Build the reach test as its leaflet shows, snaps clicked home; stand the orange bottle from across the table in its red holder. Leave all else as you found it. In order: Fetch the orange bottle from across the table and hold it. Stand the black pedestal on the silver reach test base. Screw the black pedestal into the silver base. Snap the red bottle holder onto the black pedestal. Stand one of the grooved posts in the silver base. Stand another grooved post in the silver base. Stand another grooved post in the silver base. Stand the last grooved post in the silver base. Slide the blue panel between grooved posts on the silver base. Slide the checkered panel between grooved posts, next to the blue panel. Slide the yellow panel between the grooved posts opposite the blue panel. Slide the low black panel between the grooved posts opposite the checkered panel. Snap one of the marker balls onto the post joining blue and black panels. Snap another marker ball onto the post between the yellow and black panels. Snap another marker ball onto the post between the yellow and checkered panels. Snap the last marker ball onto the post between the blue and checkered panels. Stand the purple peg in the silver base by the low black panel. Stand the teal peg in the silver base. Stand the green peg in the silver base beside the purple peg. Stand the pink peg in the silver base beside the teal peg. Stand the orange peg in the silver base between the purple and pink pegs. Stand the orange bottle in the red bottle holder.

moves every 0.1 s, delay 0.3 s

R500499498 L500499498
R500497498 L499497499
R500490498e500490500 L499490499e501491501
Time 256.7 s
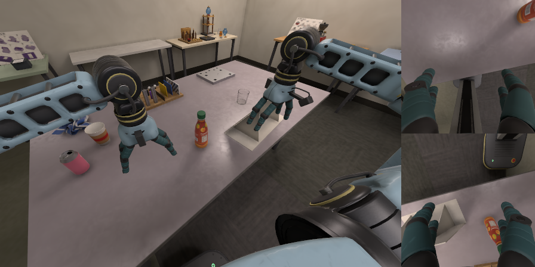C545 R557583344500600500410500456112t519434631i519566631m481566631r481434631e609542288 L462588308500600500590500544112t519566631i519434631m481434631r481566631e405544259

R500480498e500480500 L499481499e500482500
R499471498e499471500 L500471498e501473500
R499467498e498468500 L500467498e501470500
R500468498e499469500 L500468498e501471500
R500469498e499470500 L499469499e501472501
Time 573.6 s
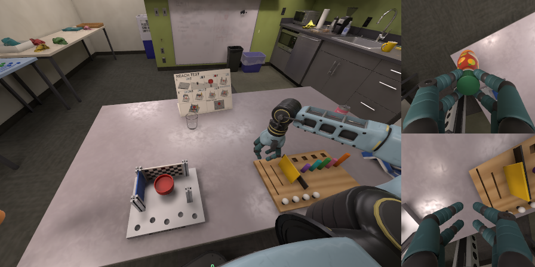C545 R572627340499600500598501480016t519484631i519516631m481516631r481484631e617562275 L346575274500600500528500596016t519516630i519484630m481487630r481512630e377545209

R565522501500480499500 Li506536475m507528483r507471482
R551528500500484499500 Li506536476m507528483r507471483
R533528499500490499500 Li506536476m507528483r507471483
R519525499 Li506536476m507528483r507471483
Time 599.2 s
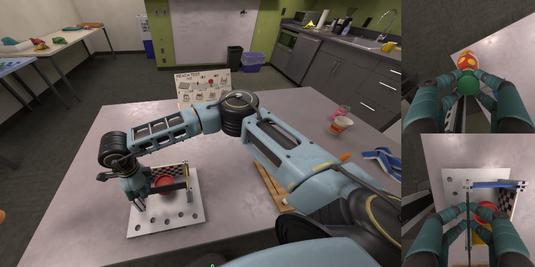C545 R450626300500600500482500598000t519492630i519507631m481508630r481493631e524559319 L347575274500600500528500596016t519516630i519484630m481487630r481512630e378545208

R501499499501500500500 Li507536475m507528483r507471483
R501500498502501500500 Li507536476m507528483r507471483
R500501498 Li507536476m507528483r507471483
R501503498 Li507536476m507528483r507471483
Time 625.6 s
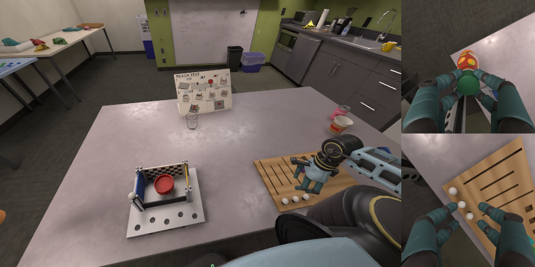C545 R605641312499600500533501594035t519475631i519525631m481525631r481475631e617561240 L346574274500600500528500596016t519516630i519484630m481487630r481512630e377545209

R515525494 Li507536475m508528483r508471483
R507518497 Li507536476m508528483r508471483
R503511498 Li507536476m508528483r508471483
R501506499 Li507536476m508528483r508471483
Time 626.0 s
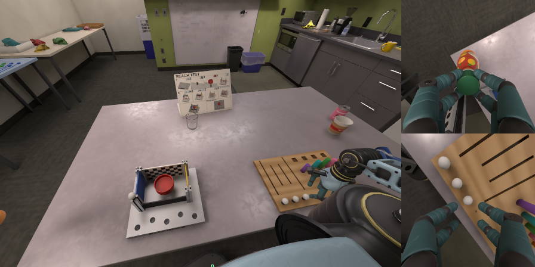C545 R617649309499600500533501594035t519475631i519525631m481525631r481475631e618559241 L346575274500600500528500596016t519516630i519484630m481487630r481512630e377546209

Li507536476m508528483r508471483
Li507536475m508528483r508471482
Li507536475m508528483r508471483
Li507536476m508528483r508471483
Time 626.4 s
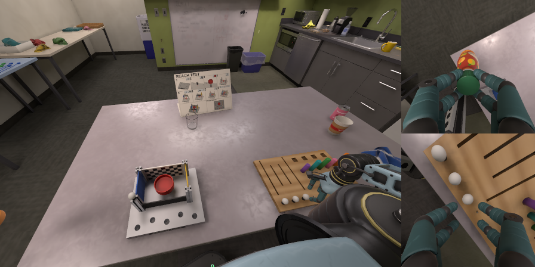C545 R619654308500600500533500594035t519475631i519525631m481525631r481475631e618560242 L346575274500600500528500596016t519516630i519484630m481487630r481512630e377546209

Li507536476m508528483r508471483
Li507536476m508528483r508471483
Li507536476m508528483r508471483
R501501499 Li507536475m508528483r508471483
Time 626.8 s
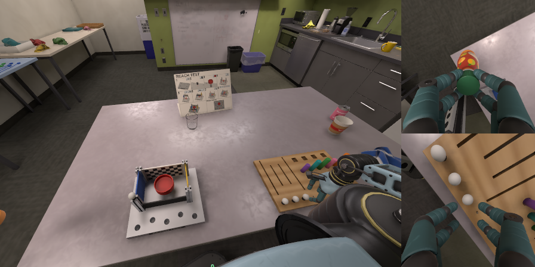C545 R619654308500600500533500594035t519475631i519525631m481525631r481475631e618560242 L346575274500600500528500596016t519516630i519484630m481487630r481512630e377546209

R500501499 Li507536475m508528483r508471483
Li507536476m508528483r508471483
Li507536476m508528483r508471483
Li507536476m508528483r508471483
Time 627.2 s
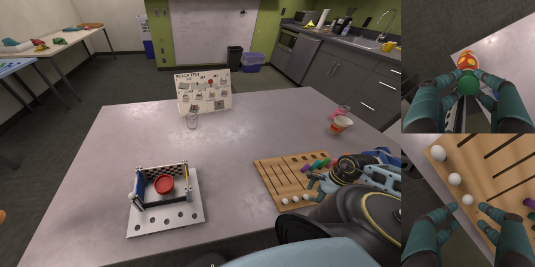C545 R619654308500600500533500594035t519475631i519525631m481525631r481475631e618560242 L346575274500600500528500596016t519516630i519484630m481487630r481512630e377546209

Li507536475m508528483r508471482
Li507536475m508528483r508471482
Li507536476m508528483r508471483
R501504499 Li507536476m508528483r508471483
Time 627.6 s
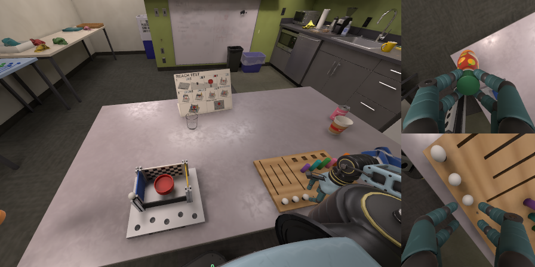C545 R619654308500600500533500594035t519475631i519525631m481525631r481475631e618560242 L346575274500600500528500596016t519516630i519484630m481487630r481512630e377546209

R501513499 Li507536476m508528483r508471483
R501521499 Li507536475m508528483r508471483
R501522499e501509508 Li507536475m508528483r508471483
R501518499e501507507 Li507536476m508528483r508471483
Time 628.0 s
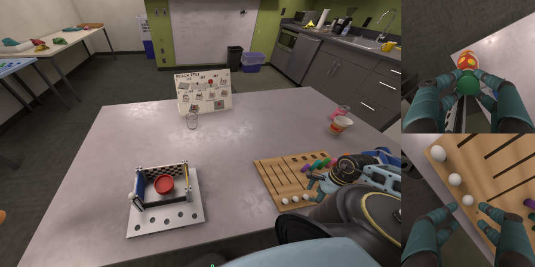C545 R619655308500600500533500594035t519475631i519525631m481525631r481475631e618560243 L346575274500600500528500596016t519516630i519484630m481487630r481512630e377546209

Li507536476m508528483r508471483
Li507536476m508528483r508471483
Li507536475m508528483r508471483
Li507536475m508528483r508471482
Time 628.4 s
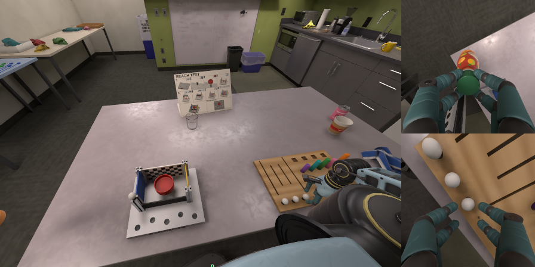C545 R619661308500600500533500594035t519475631i519525631m481525631r481475631e618562245 L346575274500600500528500596016t519516630i519484630m481487630r481512630e377546209

Li507536476m508528483r508471483
Li507536476m508528483r508471483
Rt500504500i500496500m500495500r500505500 Li507536476m508528483r508471483
Li507536475m508528483r508471483
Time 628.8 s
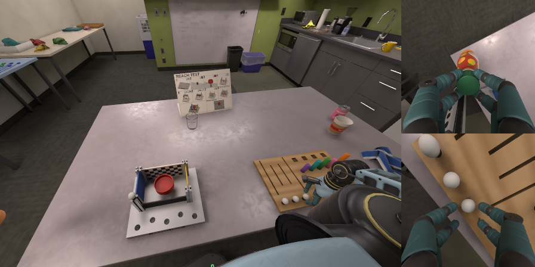C545 R619662308500600500533500594035t519475631i519525631m481525631r481475631e619562246 L346575274500600500528500596016t519516630i519484630m481487630r481512630e377546209

Rt500504500i500496500m500495500 Li507536475m508528483r508471482
Rt500504500i500496500m500495500r500504500 Li507536476m508528483r508471483
Rt500504500i500496500m500495500r500504500 Li507536476m508528483r508471483
Rt500504500i500496500m500495500r500504500 Li507536476m508528483r508471483
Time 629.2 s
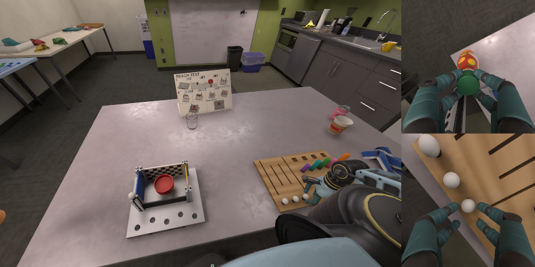C545 R619662308500600500533500594028t519478631i519522631m481521631r481479631e619562246 L346575274500600500528500596016t519516630i519484630m481487630r481512630e377546209

Rt500499500i500501500m500495500r500504500 Li507536476m508528483r508471483
Rm500495500r500504500 Li507536475m508528483r508471483
Ri500501500m500495500r500504500 Li507536475m508528483r508471482
Rm500496500r500504500 Li507536476m508528483r508471483
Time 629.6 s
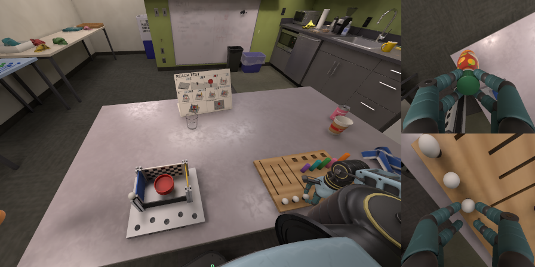C545 R619662308500600500533500594022t519481631i519520631m481516631r481483631e619562246 L346575274500600500528500596016t519516630i519484630m481487630r481512630e377546209

Rr500504500 Li507536476m508528483r508471483
Rt500503500i500495499m500496499r500504499 Li507536476m508528483r508471483
Rt500502500i500498500m500499500r500502500 Li507536476m508528483r508471483
Rt500504500i500496500 Li507536475m508528483r508471482
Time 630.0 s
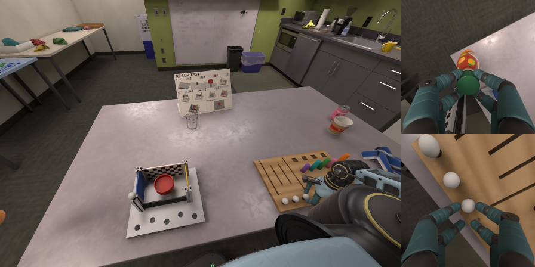C545 R619662308500600500533500594025t519480631i519521631m481511631r481487631e619562246 L346575274500600500528500596016t519516630i519484630m481487630r481512630e377546209

Rt500503499i500495499m500496498r500504499 Li507536475m508528483r508471482
Rt500506497i500489496m500490495r500510495 Li507536476m508528483r508471483
Rt500510496i500484494m500485493r500514493 Li507536476m508528483r508471483
Li507536476m508528483r508471483
